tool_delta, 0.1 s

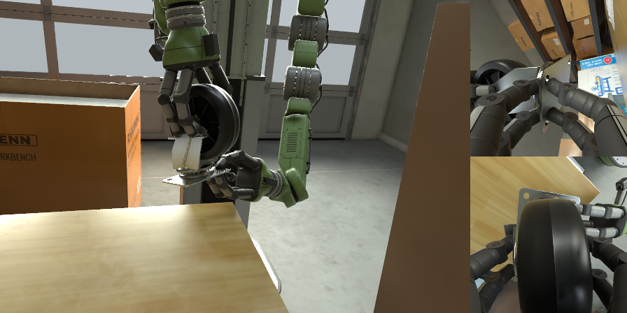R -42 165 563, 21 97 -11, 56 -2 83, 60, tips 18 -40 146, 18 36 146, -18 37 146, -18 -46 147. L -17 268 596, -72 -38 -59, -8 88 -46, 0, tips 18 4 145, 18 -9 146, -18 -8 146, -18 6 145. Camera 1183, 3 37 93, 100 -8 0

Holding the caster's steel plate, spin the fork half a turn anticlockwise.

R501506498501501480485t500532491i500456482m500455482r500549484 L500498500501500500500t500475484i500540470m500540470r500465474
